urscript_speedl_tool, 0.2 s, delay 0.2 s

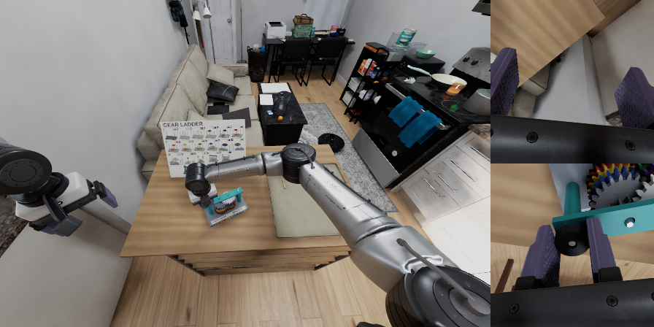R -159 614 311, 0 100 0, 91 0 42, 29. L -378 376 161, 0 100 0, -77 0 -64, 94. Base. Head -40 50. Camera 751, 0 77 64, 100 0 0

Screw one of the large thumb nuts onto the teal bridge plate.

speedl(in_tool([0.000, 0.000, 0.000, -0.01, -0.02, 1.97]), a=5) # right
rq_move(255) # right
speedl(in_tool([0.000, 0.000, 0.000, 0.00, 0.00, 0.00]), a=5) # left
rq_move(0) # left
set_base([0.000, 0.000, 0.00])
set_head([0.00, 0.00])
